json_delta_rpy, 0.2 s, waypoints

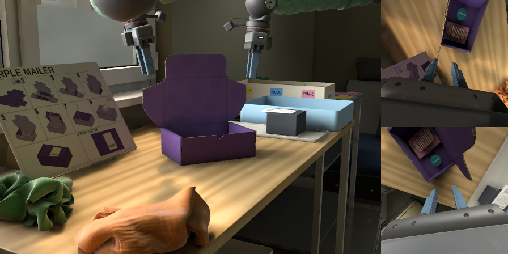R 619 166 231, 3 11 -99, 89 -45 -3, 37. L 705 466 250, -4 -22 -97, -100 10 2, 34. Base. Camera -462 1002 338, 85 -49 -19, -50 -87 0

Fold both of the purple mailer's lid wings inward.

{"right": {"position": {"x": 25.4, "y": -11.4, "z": 18.0}, "rotation": {"roll": 3.9, "pitch": -2.2, "yaw": 14.4}, "grip": 0.31}, "left": {"position": {"x": 18.7, "y": -2.1, "z": -4.3}, "rotation": {"roll": 0.1, "pitch": -0.2, "yaw": -0.1}}, "base": {"forward": 0.1, "left": -0.1, "turn_left": 0.0}}
